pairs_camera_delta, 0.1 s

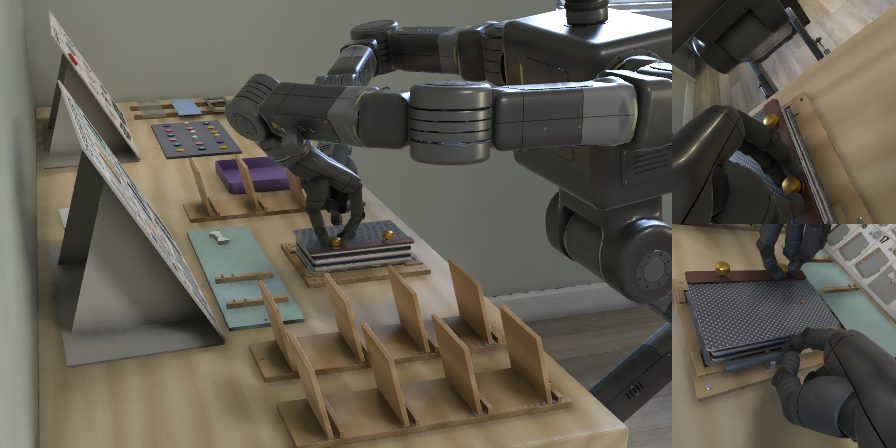R 21 -8 1580, 28 95 16, -46 27 -85, 0, tips 32 78 94, 29 110 121, 5 40 64, -10 37 59, -22 38 55. L -1 18 1401, 1 94 33, -95 11 -30, 10, tips 14 -32 124, 25 -58 125, 6 -57 126, -10 -43 56, -22 -42 51. Base. Camera 531, 0 -94 -33

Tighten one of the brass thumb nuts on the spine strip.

R: position x=+0 y=+2 z=+3 rotation rx=+1.0 ry=+0.3 rz=-0.3 thumb thumb_x=+0 thumb_y=+0 thumb_z=+0 index index_x=-3 index_y=-8 index_z=+3 middle middle_x=+0 middle_y=+0 middle_z=+0 ring ring_x=+0 ring_y=+0 ring_z=+1 little little_x=+0 little_y=+0 little_z=+0 | L: position x=-1 y=+0 z=+0 rotation rx=-0.2 ry=-21.0 rz=-7.3 grip=+3 thumb thumb_x=+0 thumb_y=+2 thumb_z=+0 index index_x=+0 index_y=-3 index_z=+0 middle middle_x=+0 middle_y=-2 middle_z=+0 ring ring_x=+0 ring_y=+0 ring_z=+0 little little_x=+0 little_y=+0 little_z=+0 | base forward=+0 left=+0 turn_left=+0.0
